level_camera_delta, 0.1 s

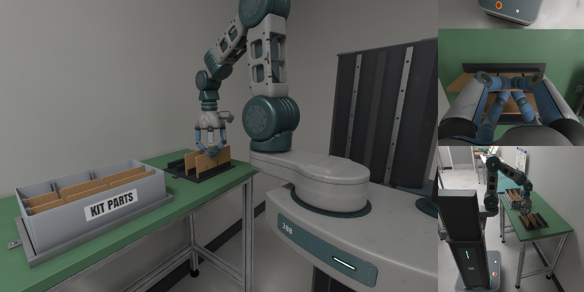R -36 217 767, 0 100 -1, -100 0 -6, 4, tips 0 -11 155, 11 0 156, 0 12 156, -12 0 156. Base. Camera 307, -1 24 97, 100 3 0

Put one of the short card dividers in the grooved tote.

R500485500500500500496t500521485i466500473m500466473r534500474 B500500500
